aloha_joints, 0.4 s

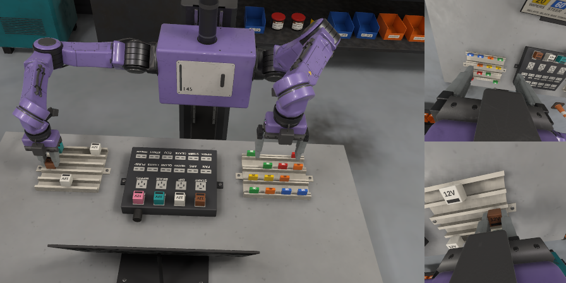R joints 140 83 47 101 -43 -119 55, 448 -469 43, 0 0 -100, 2 -100 0, 28. L joints 148 19 39 66 6 -118 64, 548 203 257, 0 0 -100, 0 -100 0, 94. Torso joints 627. Base. Camera 1230 15 1030, -68 2 -74, -3 100 5
[2.576, 0.332, 0.677, 1.146, 0.111, -2.064, 1.117, 1.00, 2.449, 1.454, 0.825, 1.762, -0.754, -2.075, 0.963, 0.30, 0.627, 0.000, 0.000, 0.000]

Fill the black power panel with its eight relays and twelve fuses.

[2.577, 0.333, 0.677, 1.148, 0.110, -2.063, 1.117, 1.00, 2.512, 1.416, 0.841, 1.738, -0.643, -2.185, 1.035, 0.00, 0.627, 0.000, 0.000, 0.000]
